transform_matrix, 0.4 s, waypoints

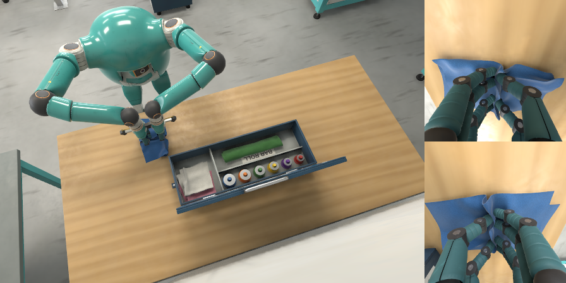R 470 -32 19, -4 6 -100, -100 0 4, 0, tips 0 -12 146, 12 5 147, -12 3 148. L 471 35 19, -2 -6 -100, 100 -2 -2, 0, tips 0 10 146, 12 -5 146, -12 -4 148. Base. Camera 1056 133 1180, -38 10 -92, 29 96 -2
right matrix: -0.005 -0.999 -0.039 0.470 -0.998 0.002 0.064 -0.032 -0.064 0.039 -0.997 0.019; gripper: 0.000; thumb: 0.000 -0.012 0.146; index: 0.012 0.005 0.147; middle: -0.012 0.003 0.148
left matrix: 0.016 1.000 -0.021 0.471 0.998 -0.017 -0.064 0.035 -0.064 -0.020 -0.998 0.019; gripper: 0.000; thumb: 0.000 0.010 0.146; index: 0.012 -0.005 0.146; middle: -0.012 -0.004 0.148
base: 0.000 0.000 0.000

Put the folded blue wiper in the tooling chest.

right matrix: -0.005 -0.999 -0.041 0.470 -0.998 0.003 0.063 -0.033 -0.063 0.041 -0.997 0.041; thumb: 0.000 0.002 0.139; index: 0.012 -0.006 0.142; middle: -0.012 -0.011 0.141
left matrix: 0.015 1.000 -0.024 0.471 0.998 -0.017 -0.062 0.035 -0.062 -0.023 -0.998 0.040; thumb: 0.000 -0.004 0.139; index: 0.012 0.004 0.142; middle: -0.012 0.009 0.142
